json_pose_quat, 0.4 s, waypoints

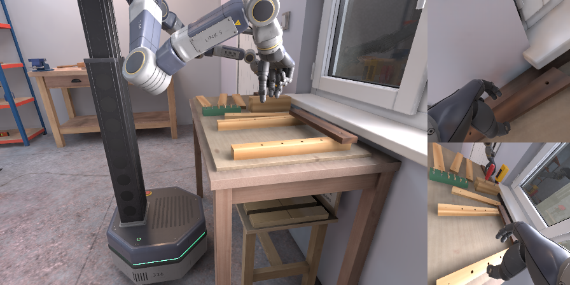R 413 -420 941, 0 0 -100, 71 71 0, 60, tips 15 9 124, 24 84 125, 6 84 125, -10 40 66, -22 39 59. L 681 262 813, 0 0 -100, -100 -3 0, 59, tips 14 -10 124, 24 -84 125, 6 -85 125, -10 -40 66, -21 -39 60. Base. Camera 167 -1022 1065, 13 91 -39, 99 -15 -2
{"right": {"position": [0.413, -0.420, 0.941], "rotation": [0.001, -0.382, -0.924, -0.001], "gripper": 0.060, "thumb": [0.015, 0.009, 0.124], "index": [0.024, 0.084, 0.125], "middle": [0.006, 0.084, 0.125], "ring": [-0.010, 0.040, 0.066], "little": [-0.022, 0.039, 0.059]}, "left": {"position": [0.681, 0.262, 0.813], "rotation": [0.001, -0.717, 0.697, 0.001], "gripper": 0.059, "thumb": [0.014, -0.010, 0.124], "index": [0.024, -0.084, 0.125], "middle": [0.006, -0.085, 0.125], "ring": [-0.010, -0.040, 0.066], "little": [-0.021, -0.039, 0.060]}, "base": [0.000, 0.000, 0.000]}

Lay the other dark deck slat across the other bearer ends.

{"right": {"ring": [-0.010, 0.040, 0.065], "little": [-0.021, 0.038, 0.059]}, "left": {"position": [0.681, 0.264, 0.802], "gripper": 0.048, "thumb": [0.015, -0.016, 0.124], "index": [0.024, -0.079, 0.125], "middle": [0.006, -0.080, 0.125], "little": [-0.022, -0.039, 0.059]}}
